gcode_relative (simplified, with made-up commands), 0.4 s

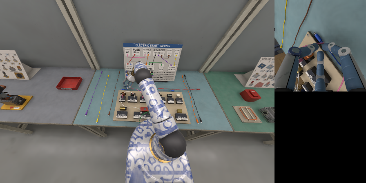R 582 264 45, -27 52 -81, 5 -83 -55, 11, tips 0 -13 147, 12 7 147, -11 7 146. Base. Head 0 55. Camera 12 151 770, 57 0 -82, 0 -100 0

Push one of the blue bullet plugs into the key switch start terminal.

G91 G1 X-9.3 Y17.2 Z-18.2 A0.4 B0.1 C-3.2 S10.8
